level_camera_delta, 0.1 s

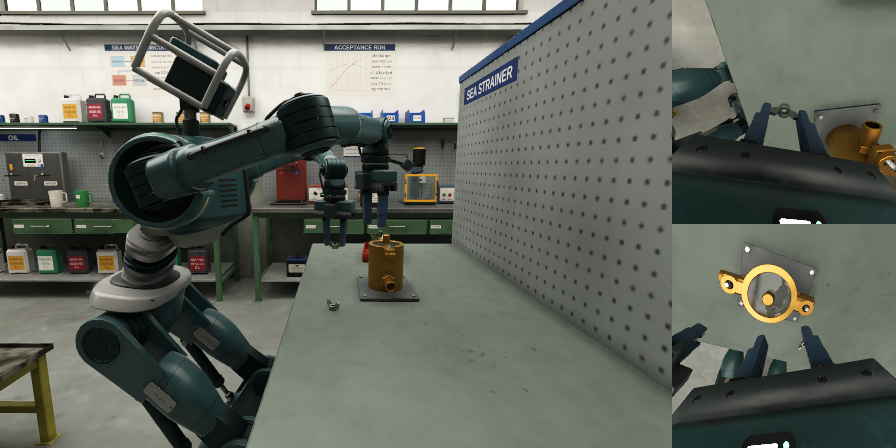R 92 128 857, 0 100 0, 49 0 -87, 48. L -3 216 1027, 0 100 0, 94 -1 -35, 37. Base. Camera 315, 0 16 99, 100 0 0

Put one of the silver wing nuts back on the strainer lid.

R463504462500492500500 L508451495500486500490 B500500500
